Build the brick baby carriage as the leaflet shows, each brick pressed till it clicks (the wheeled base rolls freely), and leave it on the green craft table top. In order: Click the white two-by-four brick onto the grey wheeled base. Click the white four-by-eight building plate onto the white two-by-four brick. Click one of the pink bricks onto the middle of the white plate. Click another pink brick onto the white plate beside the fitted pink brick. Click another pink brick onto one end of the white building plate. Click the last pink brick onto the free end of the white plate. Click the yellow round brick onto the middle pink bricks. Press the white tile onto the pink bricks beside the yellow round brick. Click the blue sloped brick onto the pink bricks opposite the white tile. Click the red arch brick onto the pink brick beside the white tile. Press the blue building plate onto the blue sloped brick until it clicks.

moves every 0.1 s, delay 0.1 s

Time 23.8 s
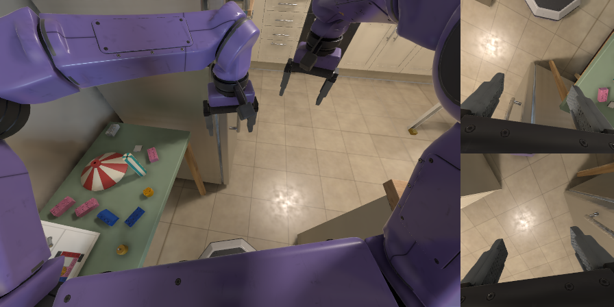C556 R552579353500600500408500539094e544506271 L501585327500600500401500487094e429527288

L499500500 B505501569
B505501573
R499499499 B505501577
R499500500500499500500 L499500500 B505501581
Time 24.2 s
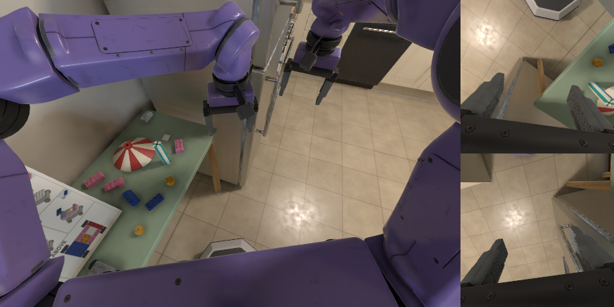C556 R552579353500600500408500539094e545506270 L501585327500600500401500487094e429527289

B506501584
B506501586
R499500500 B506501587
B506501588
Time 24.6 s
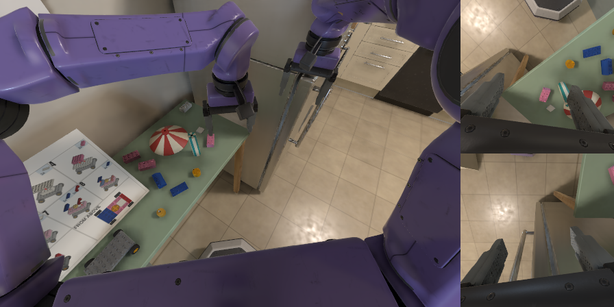C556 R551579353500600500408500538094e545506270 L501585327500600500401500487094e430527289

B506501589
B506501590
B505501589
B505501587
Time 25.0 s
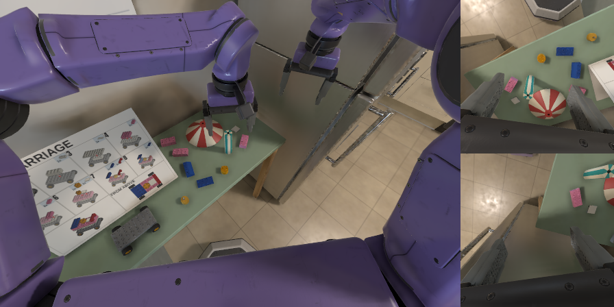C556 R551579353500600500408500538094e545506270 L501585327500600500401500487094e430527289

L500499499 B505501585
B506501583
B505501580
B505501576
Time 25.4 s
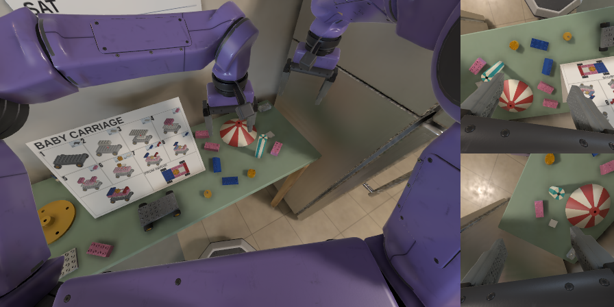C556 R551579353500600500408500538094e545506270 L501585327500600500401500487094e429527289

B505501572
B504501567
B504501562
B503501557
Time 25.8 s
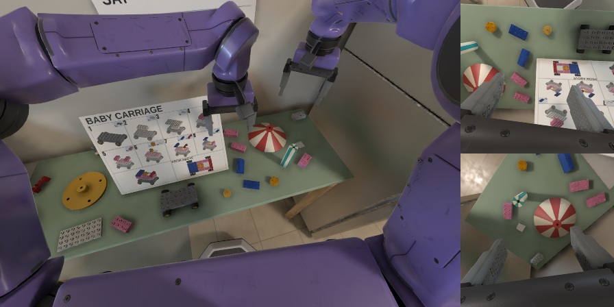C556 R551579353500600500408500538094e545506271 L501585327500600500401500487094e429527288

R501499499 B503501551
B502501545
B503501538
R501500499 L501500500 B502501531
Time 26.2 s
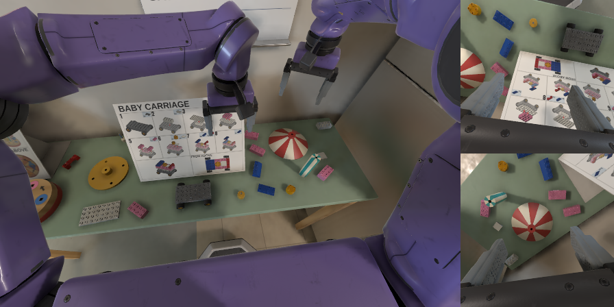C556 R551579353500600500408500538094e544506271 L501585327500600500401500487094e428527288

B501501524
L502500500 B500501517
R502500499500501500500 B501501510
hold
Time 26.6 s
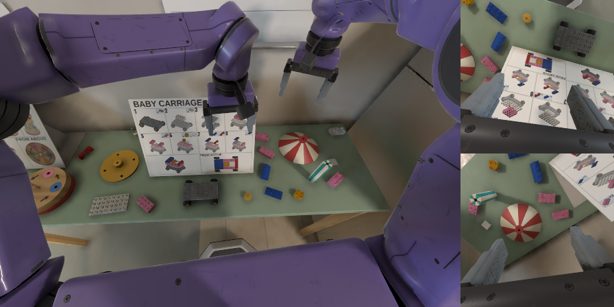C556 R552579353500600500408500538094e544506272 L501585327500600500401500487094e428527287

hold
hold
hold
hold
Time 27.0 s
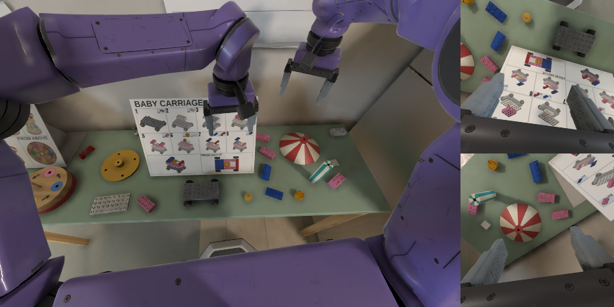C556 R552579353500600500408500539094e543506272 L501585327500600500401500487094e428527287

hold
hold
R507507506500499500500 L496501499500496500500 B500500500
R516515513500498500495 L491503497500492500495
R529527521500497500500 L478508494500485500500
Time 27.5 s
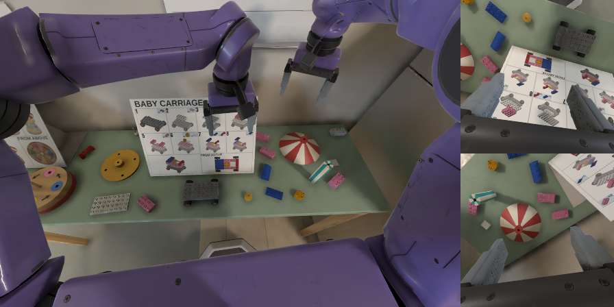C556 R552579353500600500408500539094e544506272 L501585327500600500401500487094e428527287

R540535526500495500496 L464514491500480500496
R549541527500493500500 L451520488500477500500
R554542525501492500495 L442524485500475500497
R558543522501491500500 L436527482499475500500
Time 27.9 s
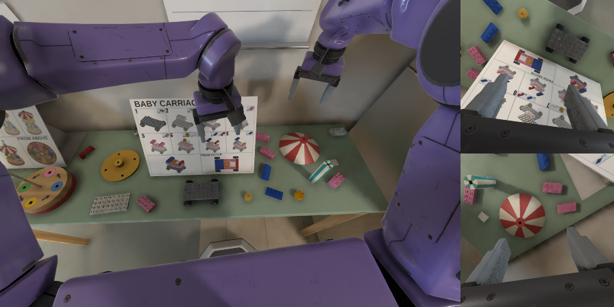C556 R562589361500600499406500534085e550509282 L492588325500600500405501468085e418527284

R560542520501490499500 L434528481499475500497
R561543519501490499500 L433528480499475501500
R561543519501489499497 L433528481499475501500
R561543519501489500500 L433528481499475501500
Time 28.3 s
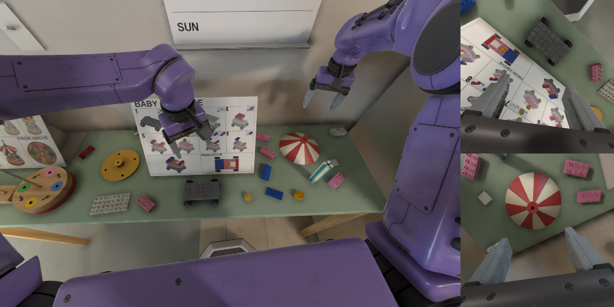C556 R581602368500600499403500525080e561515293 L472597319501600500417501444079e400531277

R561542518501488500500 L433528481500475501500
R562542518501488499500 L433528481500475501500
R562541518501488499500 L432528482500475501497
R563541519501489499500 L432528482499475501500
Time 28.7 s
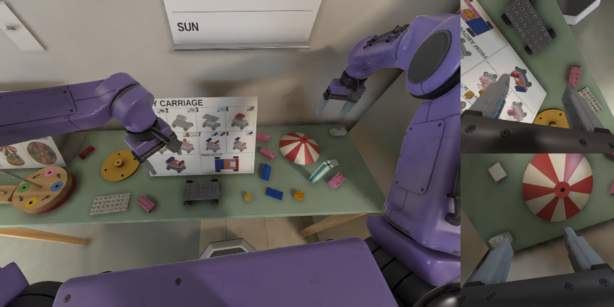C556 R599615373499600499401499512077e574526301 L451606314500600501435501424079e384538264

R562540519501489500500 L432528482499475501500
R558538518501489499500 L432528481499475501500
R552535515501489499500 L433528481500475501500
R540529511501490499500 L433529481500475501500
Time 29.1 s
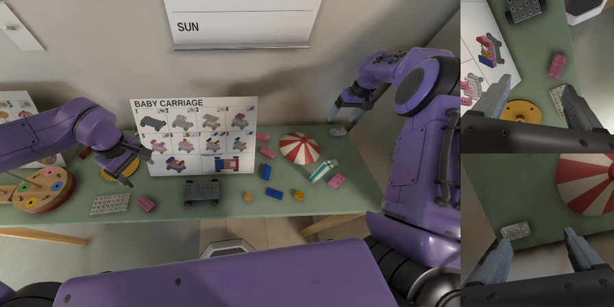C556 R618628379499600499400499500077e586543308 L430614308501600500458500409076e372550247

R529523508501492499500 L434530481500475501500
R517514505 L435533482499475501500
L438534483499475501500
L445535485499476501500
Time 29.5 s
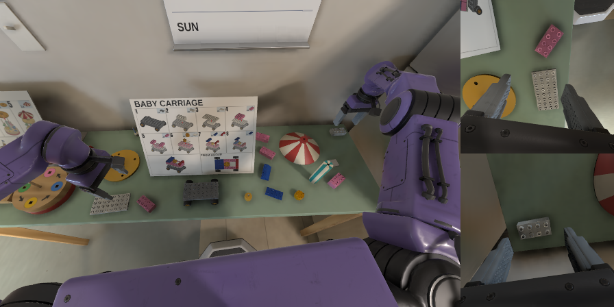C556 R629636382500600500400500491077e592558311 L409623302501600501484501401076e367571229

L454534487499478501500
L468530490499483501500
L480525494499487501500
L490516497
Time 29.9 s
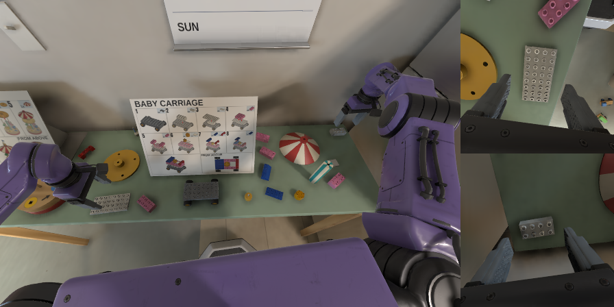C556 R630636383500600500400500490077e593559311 L394634298501600501508501400076e370586218

hold
hold
hold
hold
